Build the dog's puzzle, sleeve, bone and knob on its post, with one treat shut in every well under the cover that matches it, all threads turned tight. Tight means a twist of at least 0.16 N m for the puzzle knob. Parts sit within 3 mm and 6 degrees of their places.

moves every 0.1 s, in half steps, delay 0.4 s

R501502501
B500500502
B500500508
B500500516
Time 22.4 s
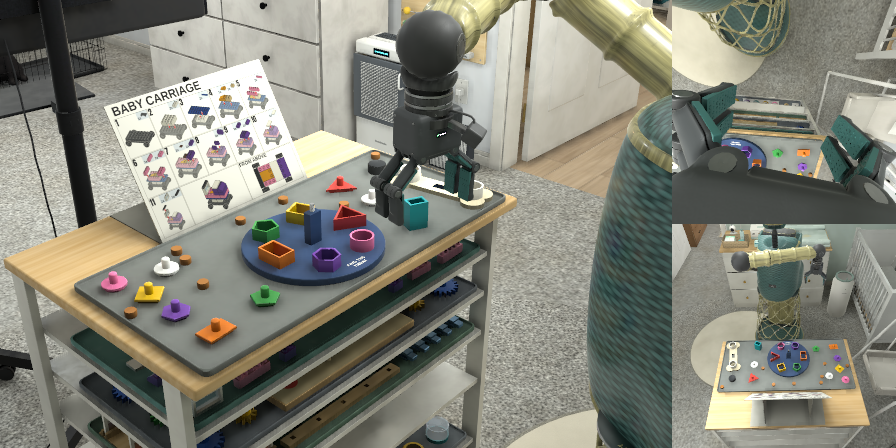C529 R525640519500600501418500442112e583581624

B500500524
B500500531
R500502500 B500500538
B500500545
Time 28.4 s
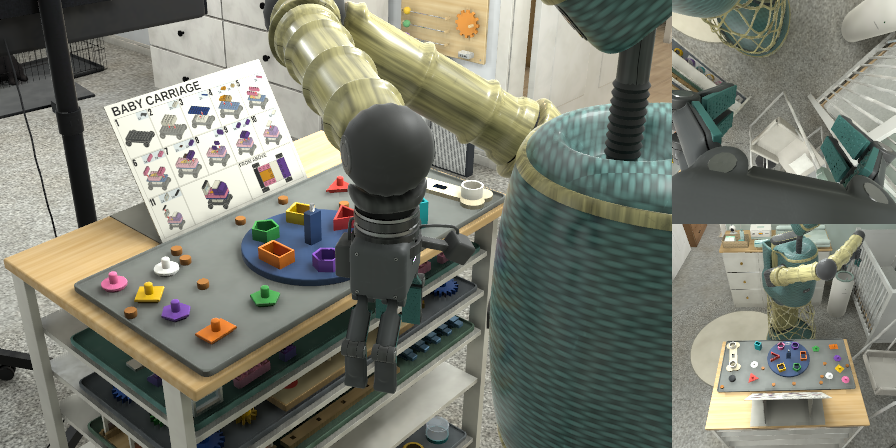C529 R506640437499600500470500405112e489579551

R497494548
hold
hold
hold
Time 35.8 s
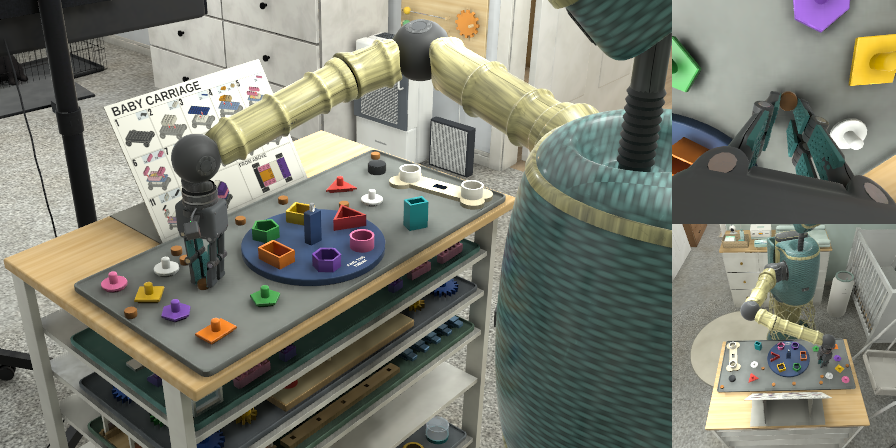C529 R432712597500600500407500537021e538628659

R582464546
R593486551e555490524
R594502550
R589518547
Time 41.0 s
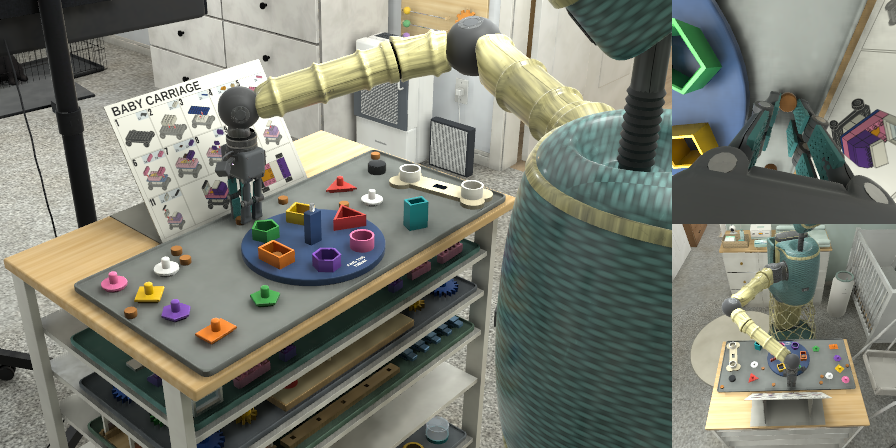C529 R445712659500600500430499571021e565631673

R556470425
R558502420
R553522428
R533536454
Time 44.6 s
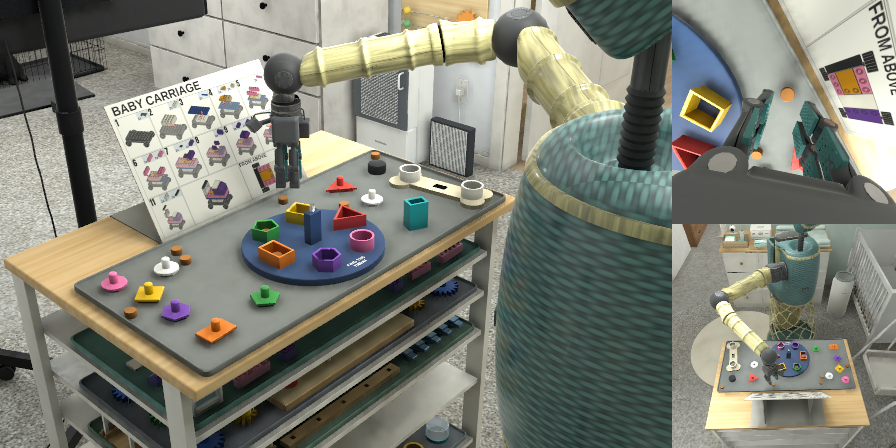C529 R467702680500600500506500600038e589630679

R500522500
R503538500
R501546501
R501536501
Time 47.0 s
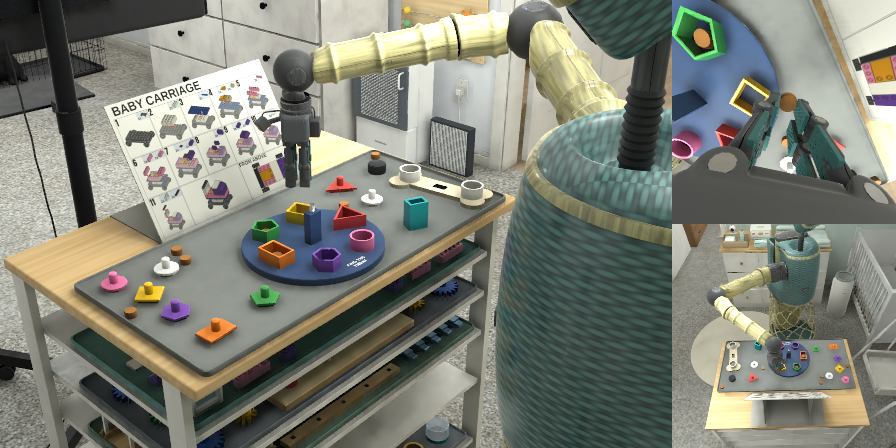C529 R474695663500600501506499600021e595626679

R501524499
hold
hold
hold
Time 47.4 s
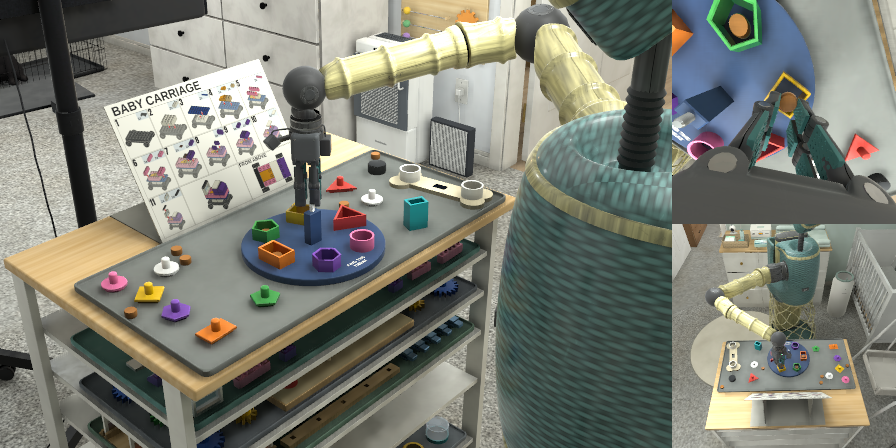C529 R478700652500600501506499600021e598628679

R500502503500500500510
hold
hold
hold
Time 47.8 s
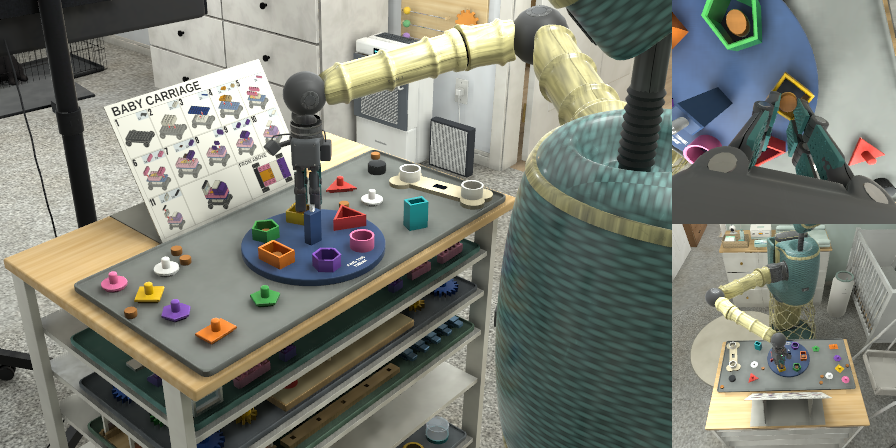C529 R478702652500600500506500600021e598629680

R503492503
R506474506499498501500
R520464520499490501507
R542466543500476500500
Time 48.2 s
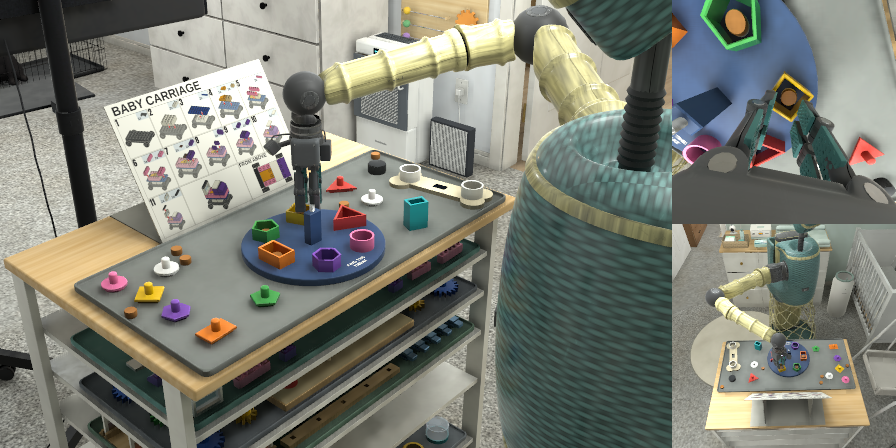C529 R478702652500600500506500600031e598629680

R560478564500468500500
R567494571500464500500
R566512570500464500500
R560528564500466500500
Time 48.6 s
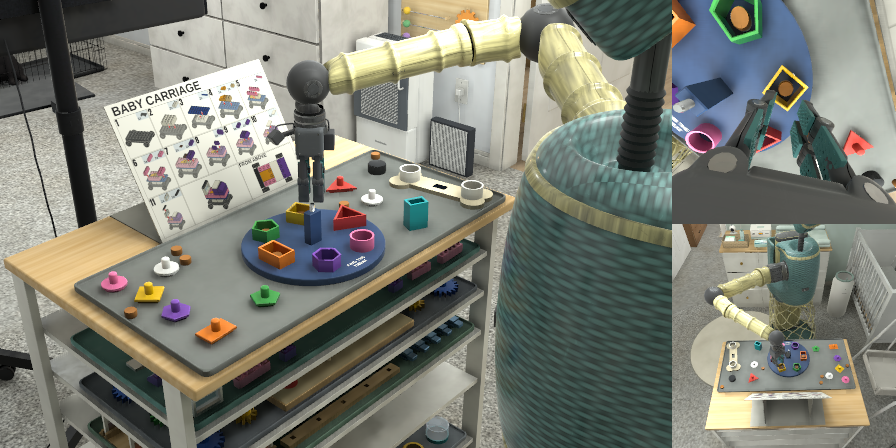C529 R481696655500600500501500600035e601628680

R549540550500474500500
R527544527500486500500
R508534511501494499500
hold
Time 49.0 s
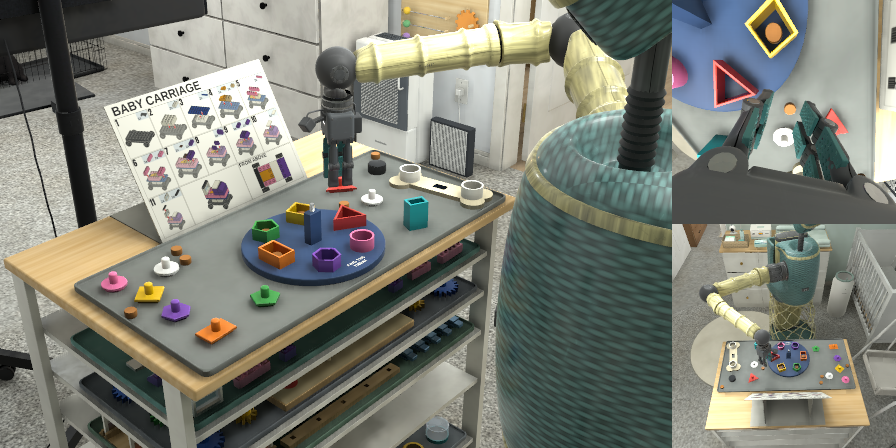C529 R495696669499600500475500597038e617632680

hold
hold
hold
hold
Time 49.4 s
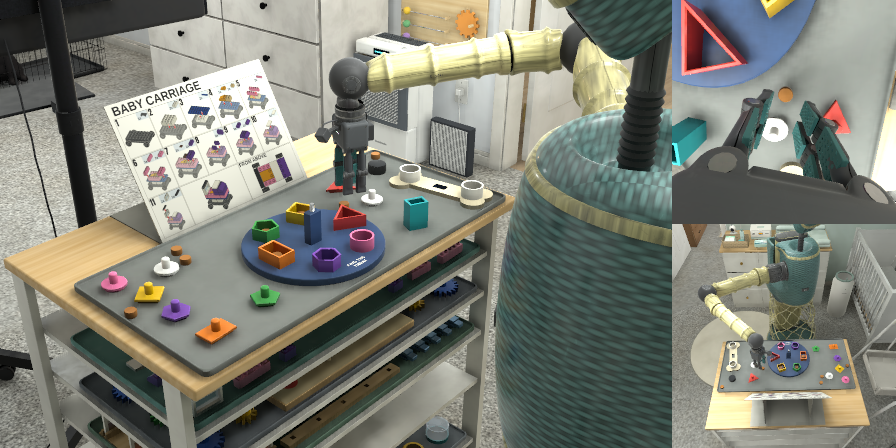C529 R500703675500600500465500594038e623636680

hold
R499504501
hold
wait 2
R501512499
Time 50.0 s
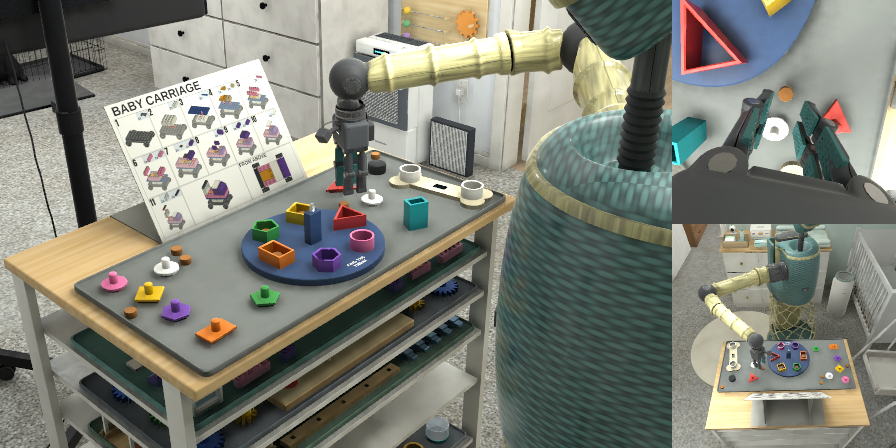C529 R501703675500600501465499594038e623636680

R501524496
R501538499
R500546500
R500536500
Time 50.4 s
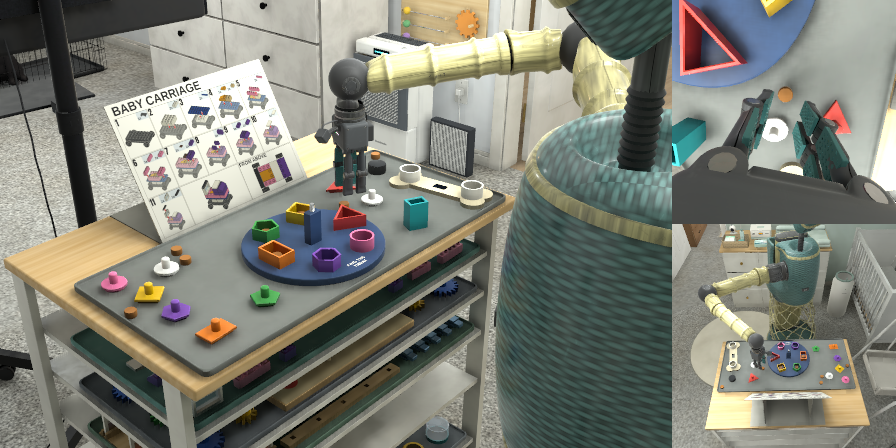C529 R500703675500600501465499594038e623636680

R500518500
R501506501
hold
R500504503499500501480
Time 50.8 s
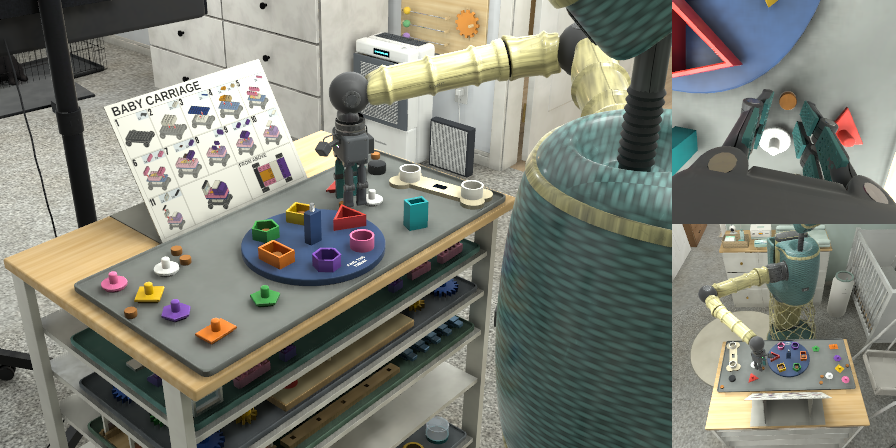C529 R501711674500600501465500594038e622637680

hold
R500502500
R500502500
R500500500
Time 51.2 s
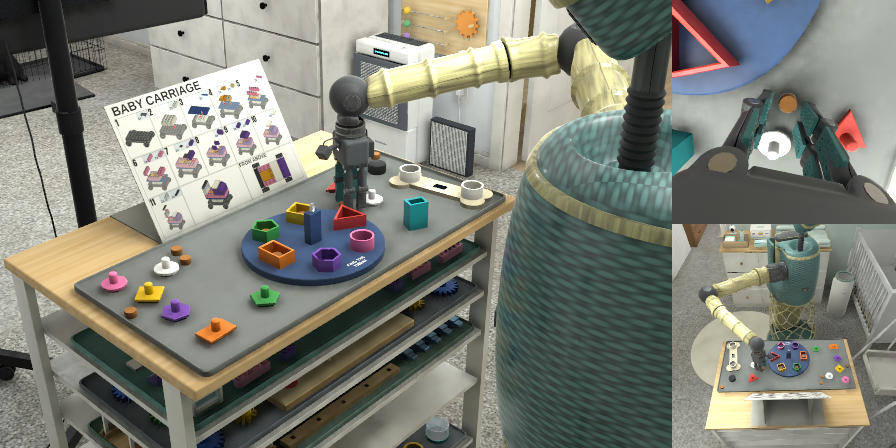C529 R500712674500600501465499594037e622637680

R501482501e484490501
R501462499
R502440484
R502426465
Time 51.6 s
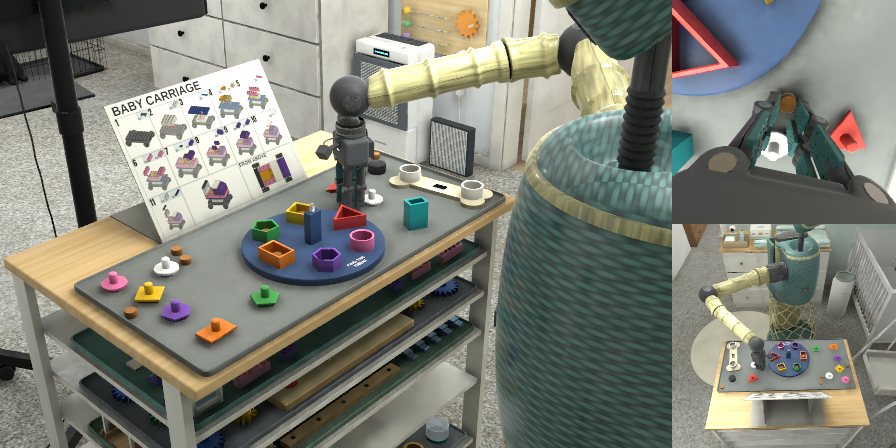C529 R500712674499600500465500594021e622637680

R505440434
R508470411
R508502405
R505524414499500499500
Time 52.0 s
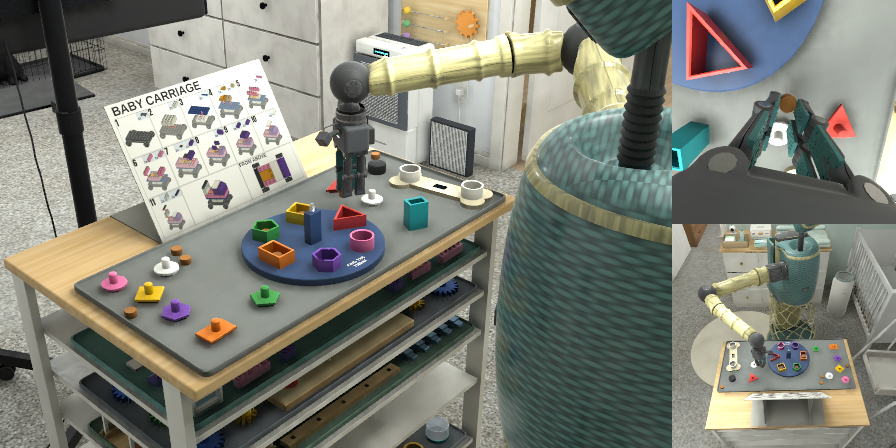C529 R500702671499600500465499594021e623637680

R503536446
R502540479
R501528499
hold
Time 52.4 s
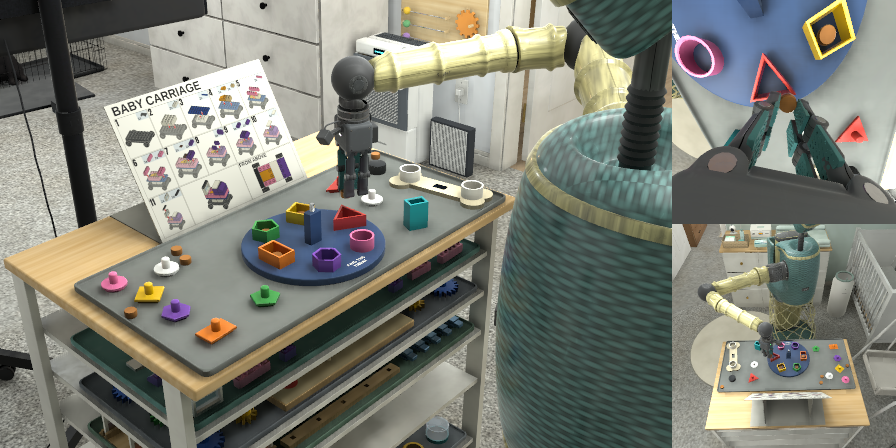C529 R502696653499600501465499594021e624634680

hold
hold
hold
R501502501500500500510
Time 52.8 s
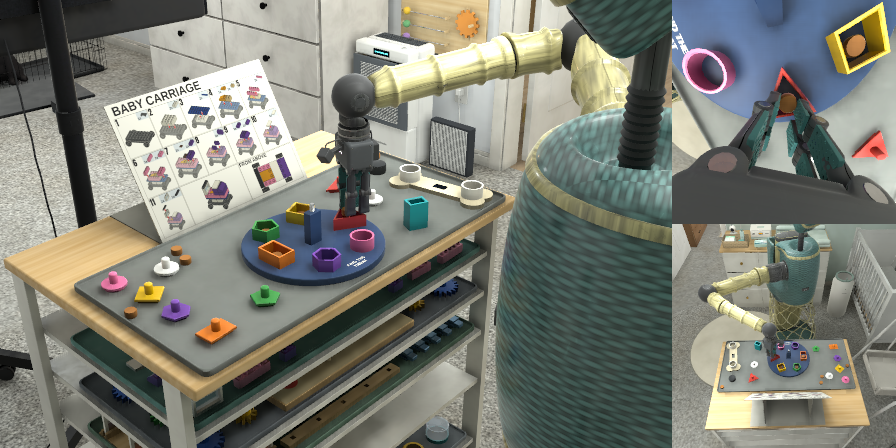C529 R502703648500600501465499594021e622634680

hold
hold
hold
R499500501
R499484501
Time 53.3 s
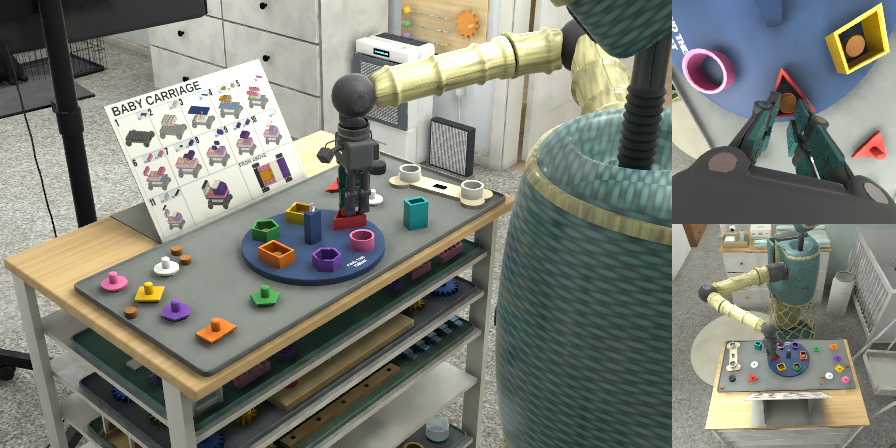C529 R502702648500600501465499594022e622634680

R497464500
R484442496e452468500
R466432488499498499500
R439442478499496499500
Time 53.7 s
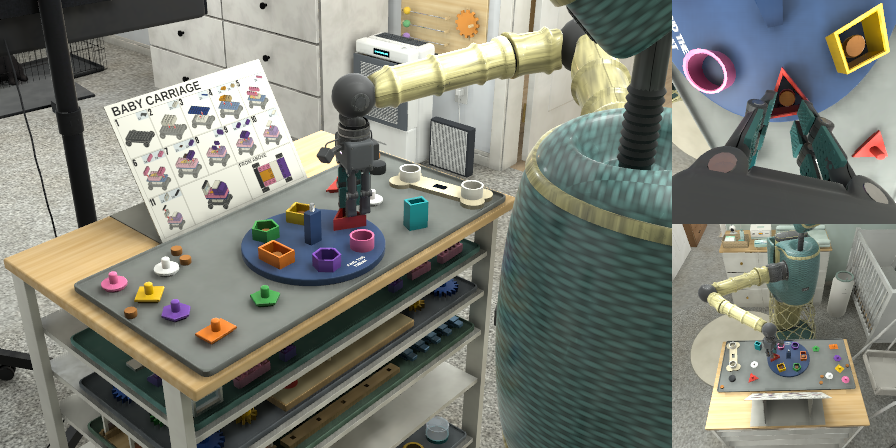C529 R502702648500600501465499594031e622634680

R420458470500496500500
R408478464500496500500
R405492464500494500500
R405500464
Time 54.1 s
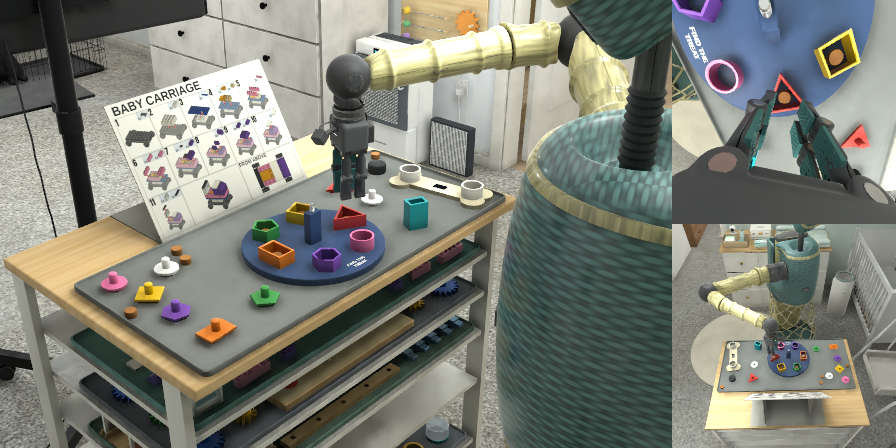C529 R498690647500600500465499594031e618631680

R404502465500496503500
R403504464500494503500e366468467
R404504463499494501500e366474461
R403504464499496501500
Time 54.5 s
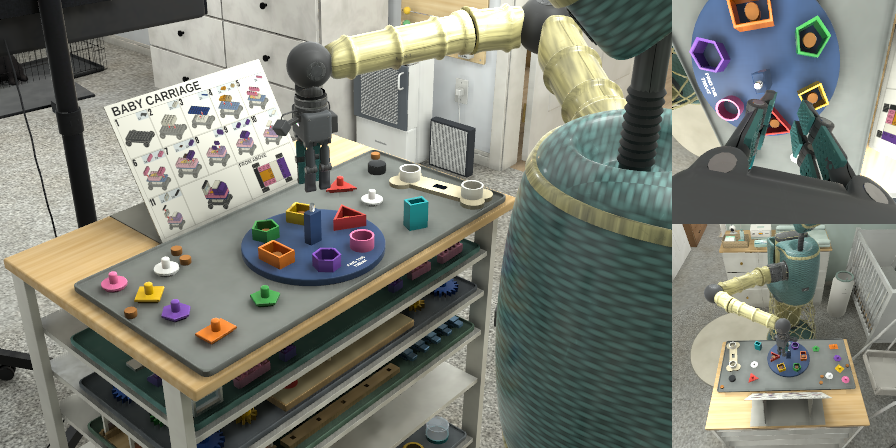C529 R479684639500600500461500592031e597622678

R404504465500496503500
R405504464501494501500
R405510464501494501500
R408526467500496503500
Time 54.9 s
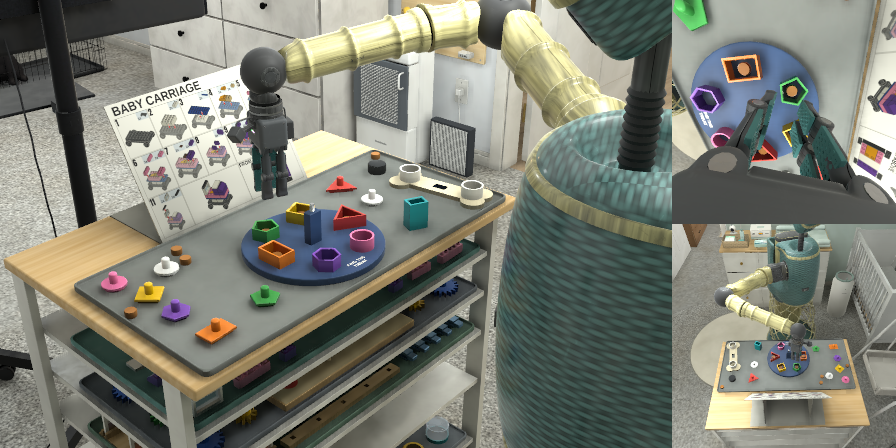C529 R461684632500600500458500591031e575619674

R418546471500496503500
R439564478
R459576484
R480566494500498503500
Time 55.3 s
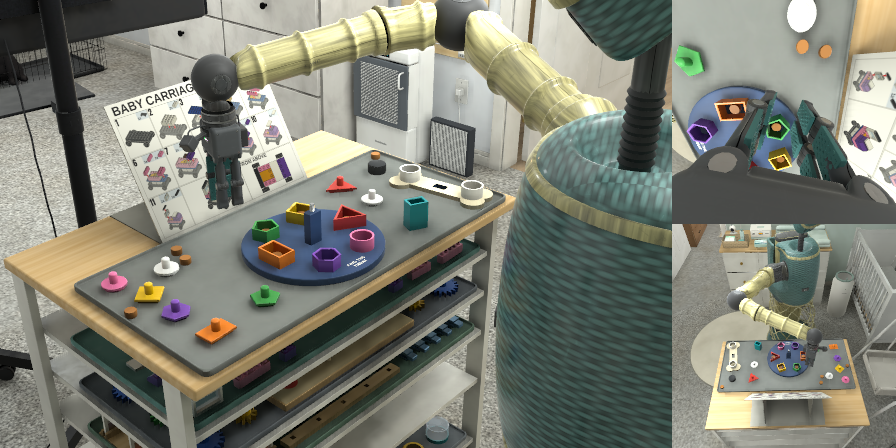C529 R437685623500600500455500589031e554616665

R496548501e463516480
R501524504
hold
hold
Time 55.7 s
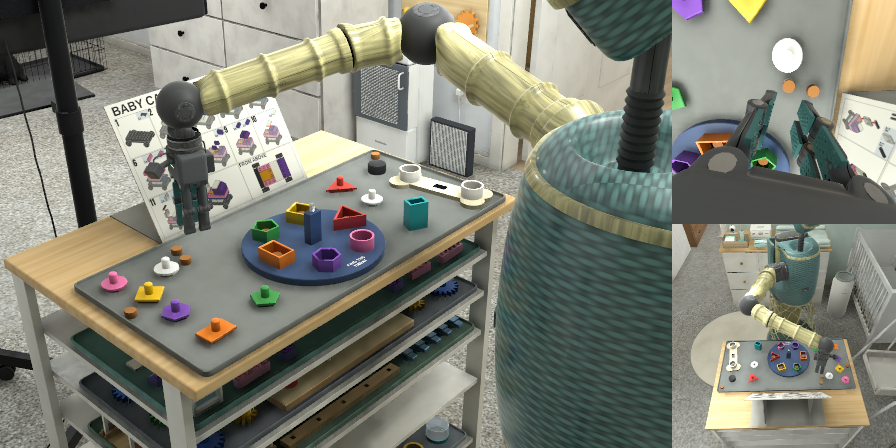C529 R423696617500600500453500588031e539621659

hold
hold
hold
R503502503
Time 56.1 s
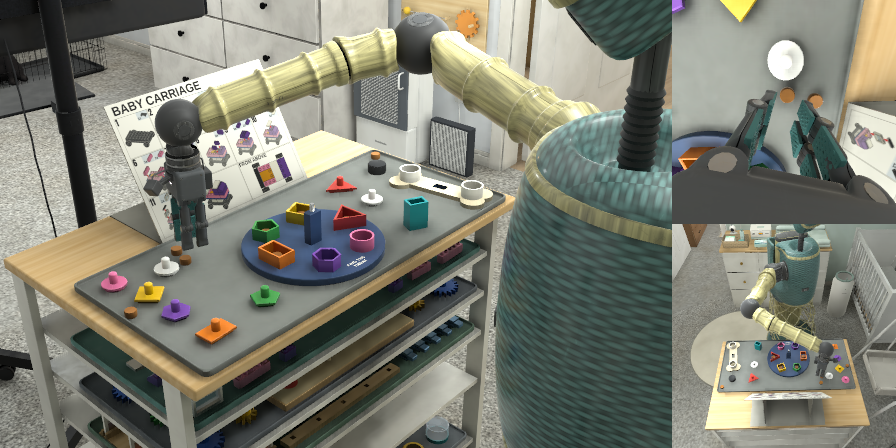C529 R422703617499600500452499588031e538625659

hold
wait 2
R501510501
R501522501
R501538501
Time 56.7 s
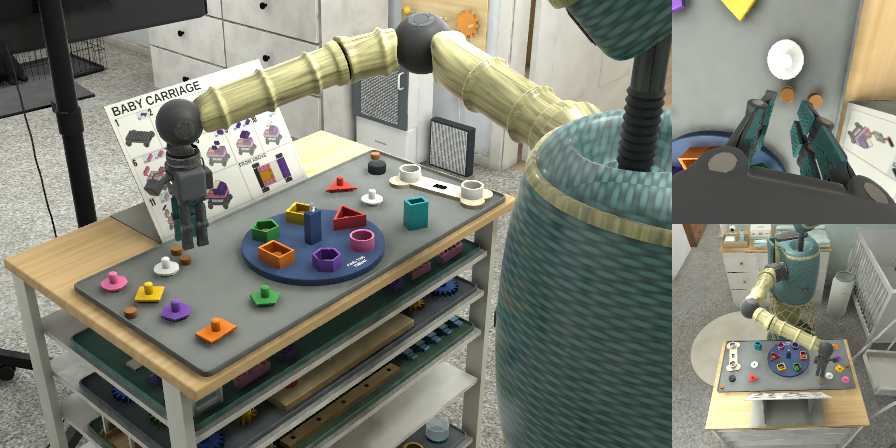C529 R422703617499600500452499588031e538625659

R501546501
R501536501
R501518501
R501506501
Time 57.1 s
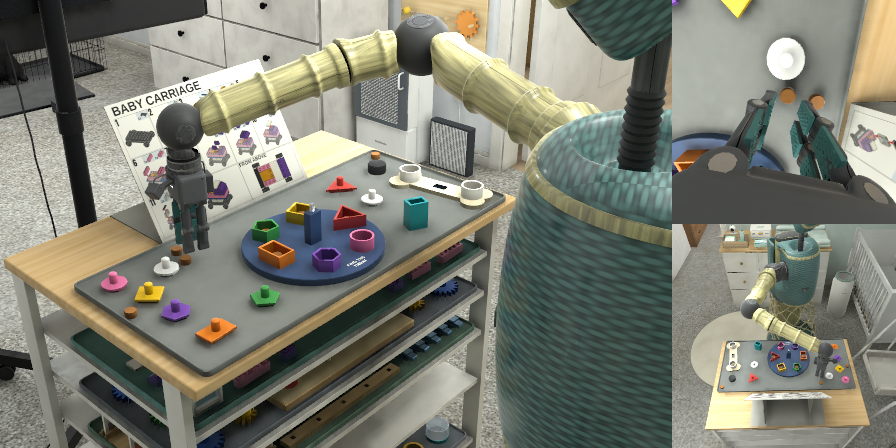C529 R422706617499600501452499588031e538626659

hold
R501502501500500500487
hold
hold
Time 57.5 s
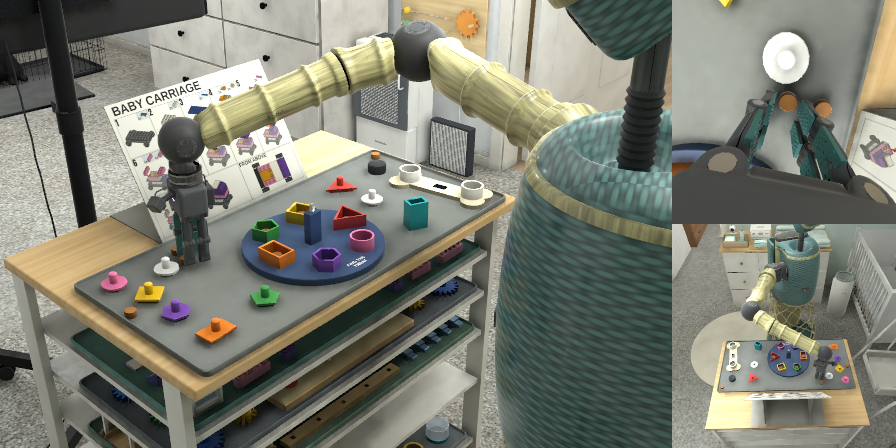C529 R422712617499600500452499588031e537629659

hold
R500498500
R501482501
R504464501
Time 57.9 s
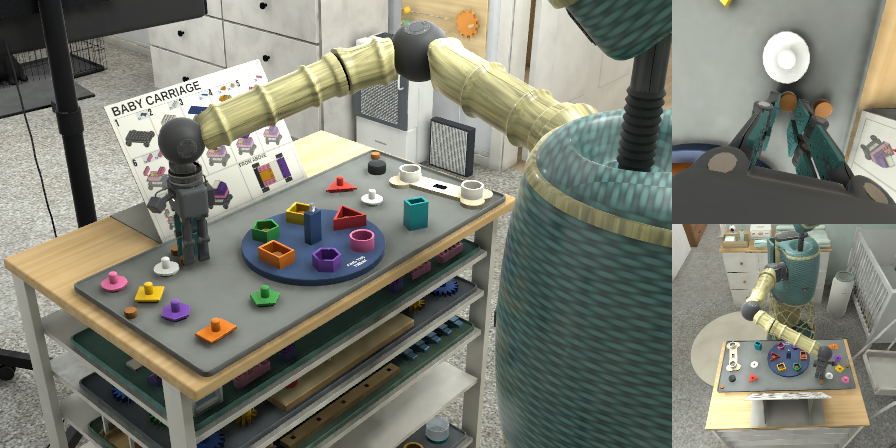C529 R423712617499600501452499588021e537629659

R521442499
R542434495
R571442492
R591462489499500499500
R600482488e541478516
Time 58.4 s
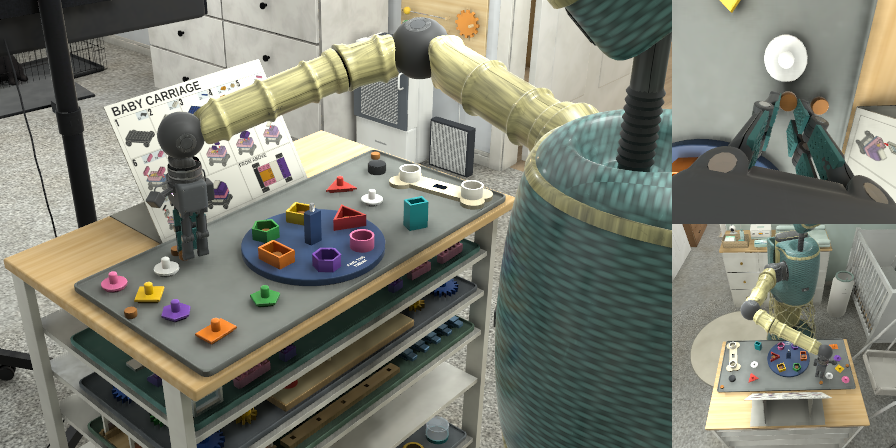C529 R422709617499600501452499588021e538627659

R603494485e541486516
R606502485
R605502486
R605502486
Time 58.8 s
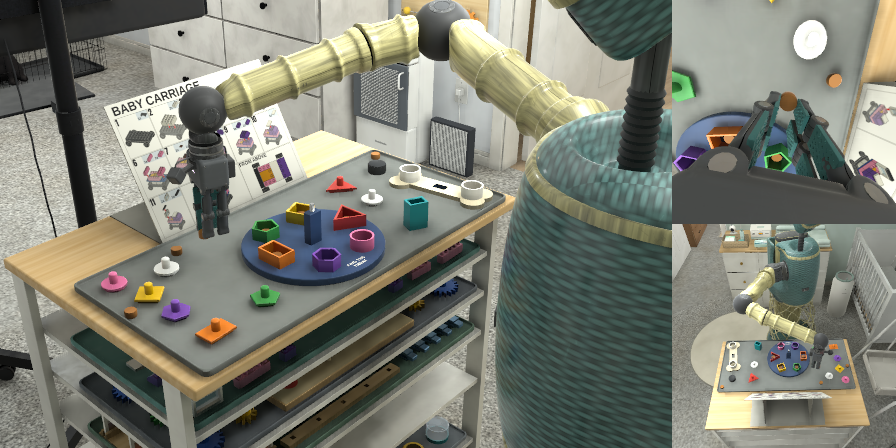C529 R436695615499600501452499588021e550620664

R605504486
R606506485
R605510486e535498507
R598516488e528502506
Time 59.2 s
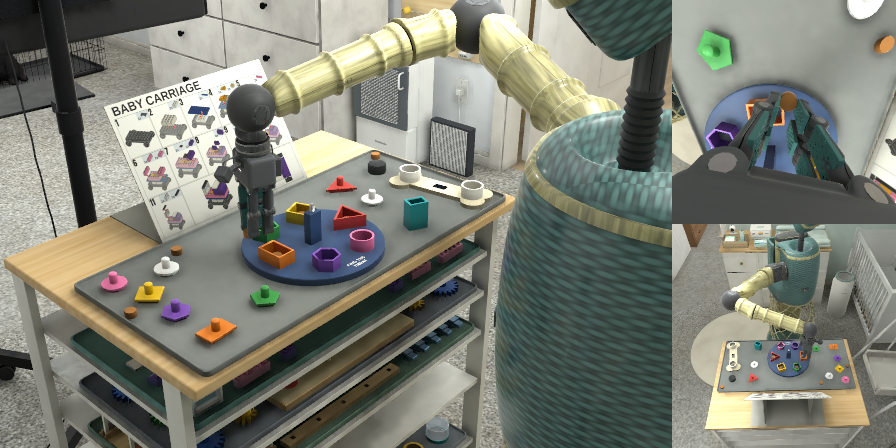C529 R458694612499600501452499588021e567619672

R583526491e513500501
R552534493e486496497
R521536499
R504526501
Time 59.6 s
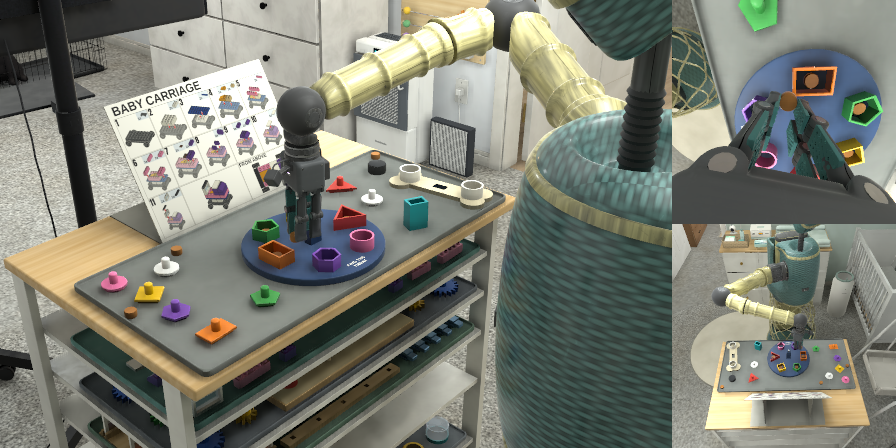C529 R480695608499600501452499588021e585621676

hold
hold
hold
R500502503
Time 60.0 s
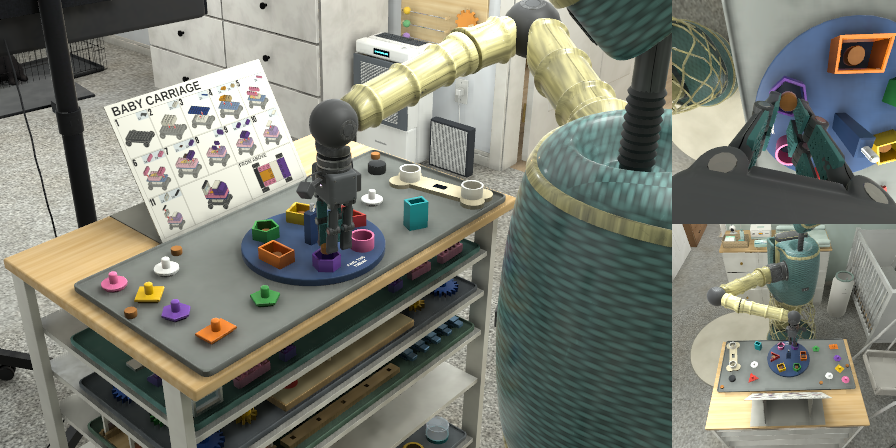C529 R492701606499600500452499588021e593625678

hold
R500502503
hold
hold
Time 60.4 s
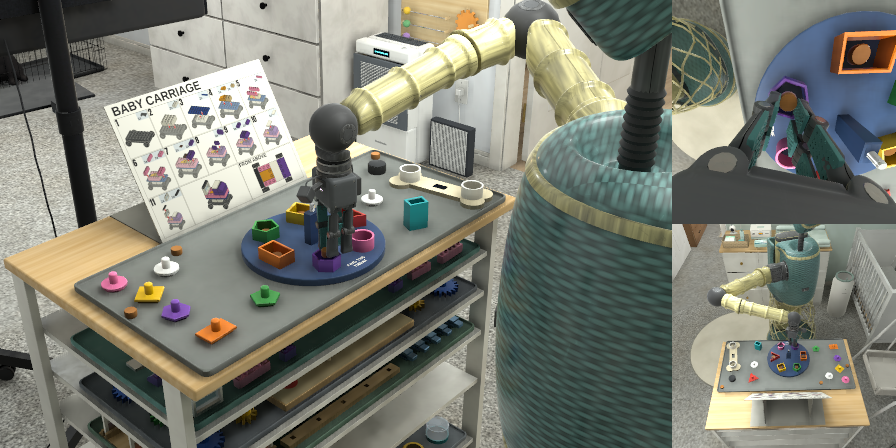C529 R492702606499600500452499588021e593625678

hold
R500502503500500500510
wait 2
R501502501
R499492501
R494476503
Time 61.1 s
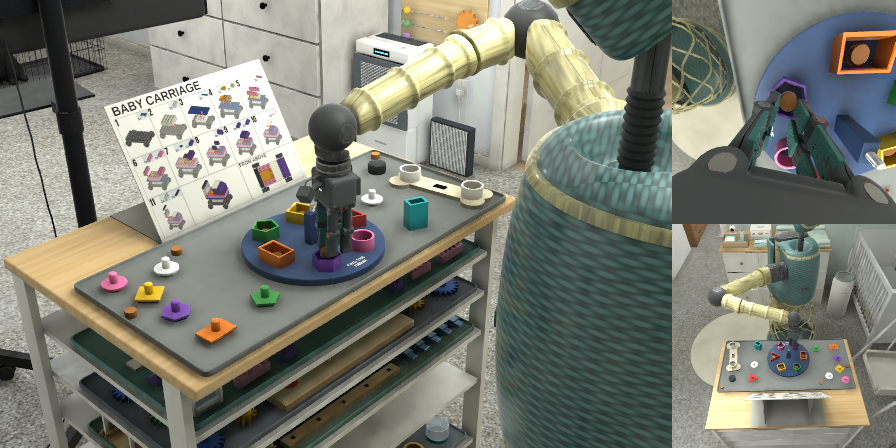C529 R492702606500600500452499588027e593625678

R474466508500504500507
R443468517500510500500
R415478522500514500500
R402490526500516500500e386468470
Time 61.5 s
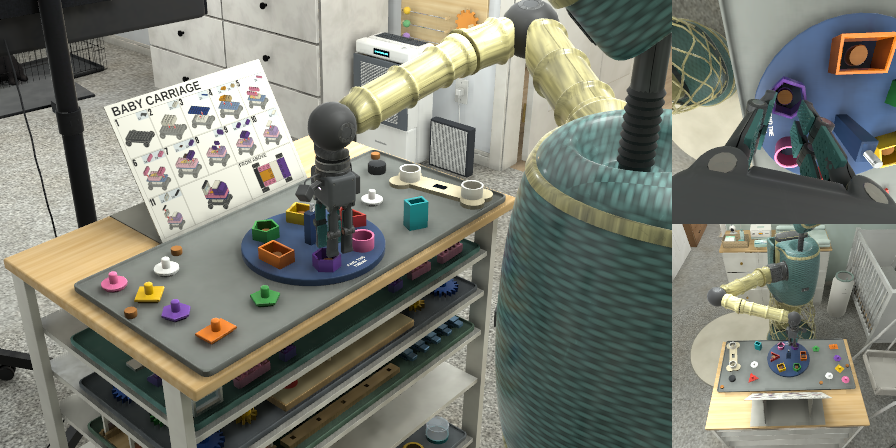C529 R492701606500600500452500588031e593625678

R399496526500516500500e383476467
R398500528500516500500
R398502528501516501500
R399504526500516503500
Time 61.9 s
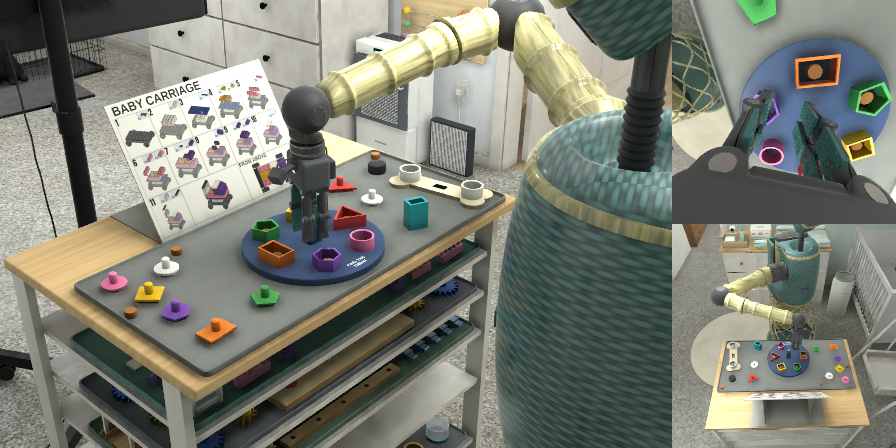C529 R478694610500600500460500591038e585621676

R399504526500516503500
R398504528501516501500e393490451
R397506526501516501500
R398508525501516501500
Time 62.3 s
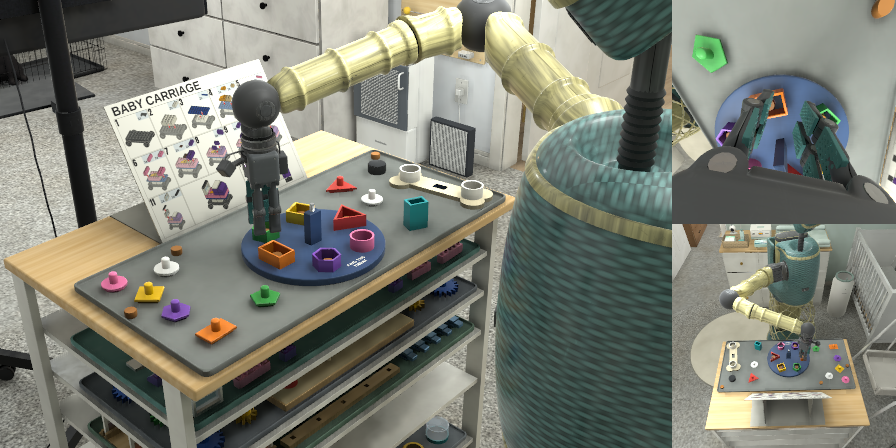C529 R456694615500600500471500596038e568619672

R404516525500516503500
R414530524500514503500
R436540518501510501500
R465542510
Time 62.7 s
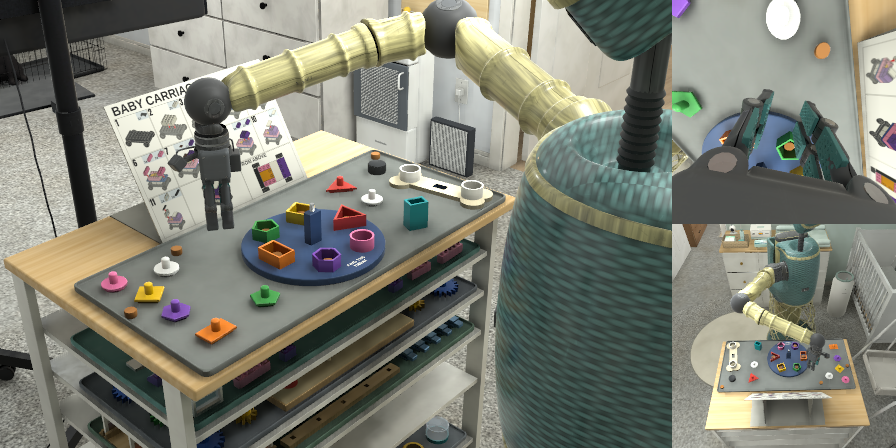C529 R434694621500600500483500599038e551619665

R487530504
R499516504
R501504504500502503500
R501502501
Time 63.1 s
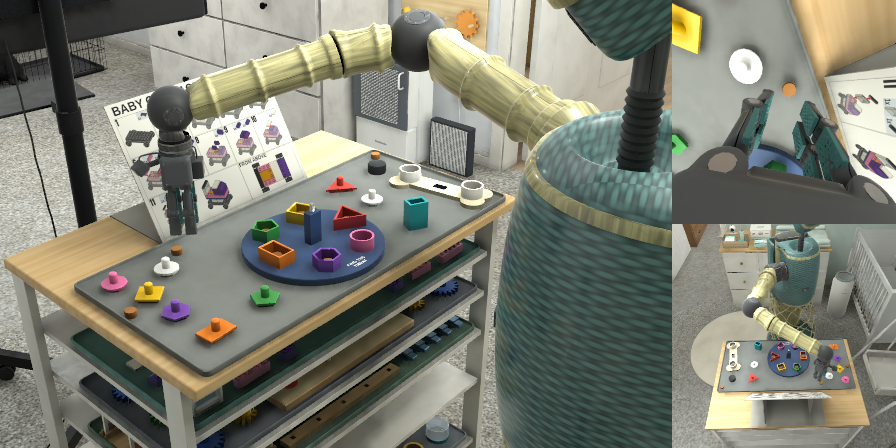C529 R417700625501600500492500600038e536623657

hold
R503506500
R503516500
R504530501
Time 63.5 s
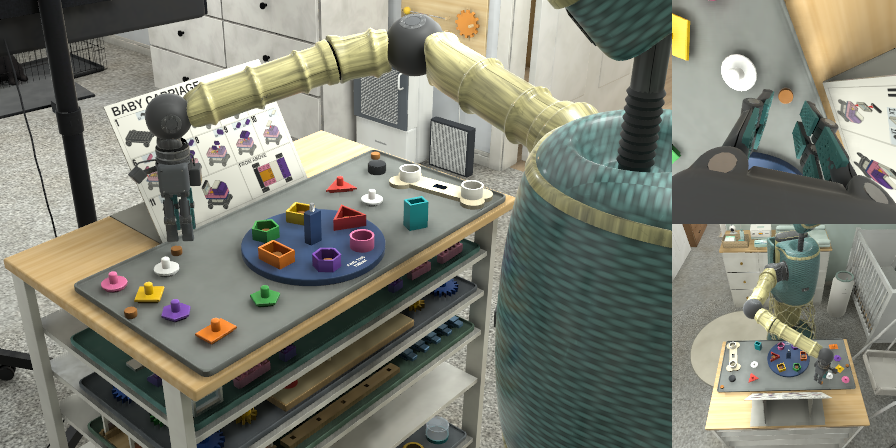C529 R416703625499600500493500600038e535625656

R503544500
R501542501
R501528501
R501510501
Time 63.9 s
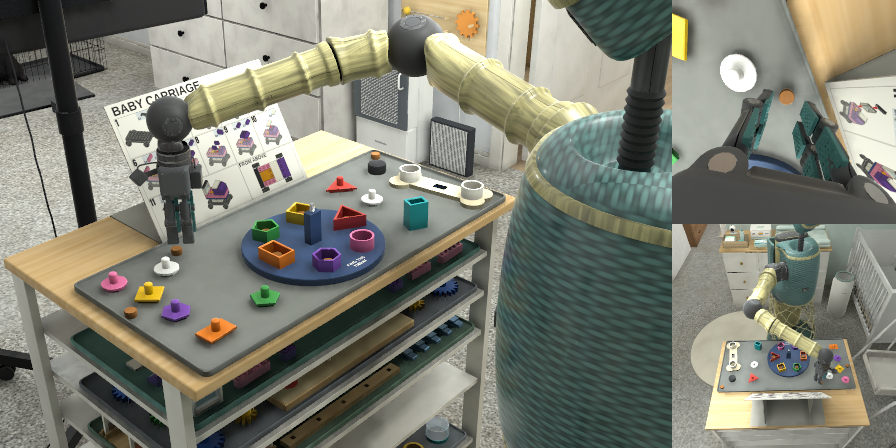C529 R416705625499600500493500600038e535625657

hold
R501502501500500500480
R501502501
hold
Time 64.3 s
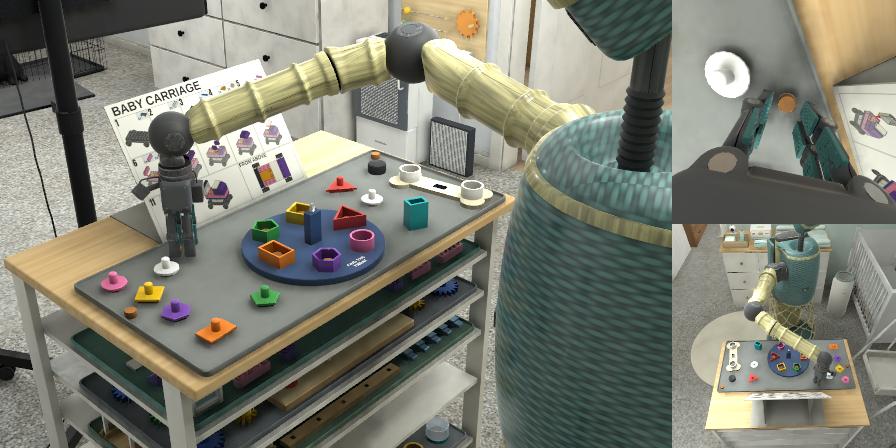C529 R416712625499600500493500600038e534629657

hold
R501498501
R501482501
R501460501
